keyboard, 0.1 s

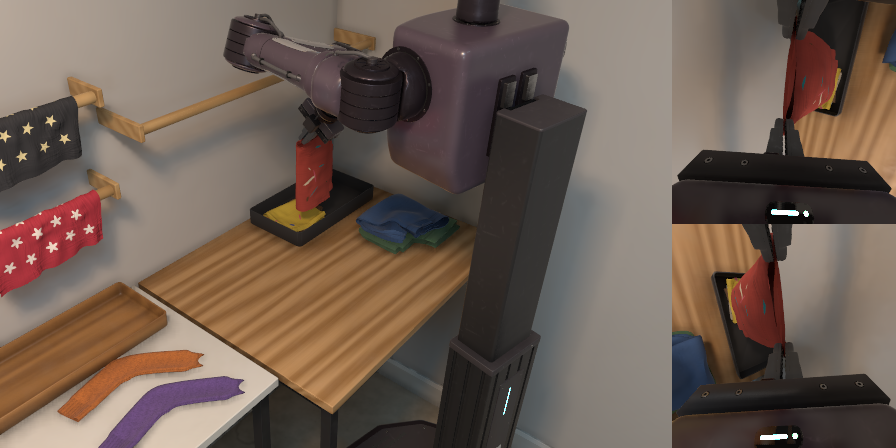R 14 699 1577, -53 77 34, -61 -63 48, 4. L -61 699 1482, -43 77 47, 62 63 -47, 3. Base. Camera 1822, 1 54 84, 100 -3 0

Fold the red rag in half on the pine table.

R> z2 L> z3
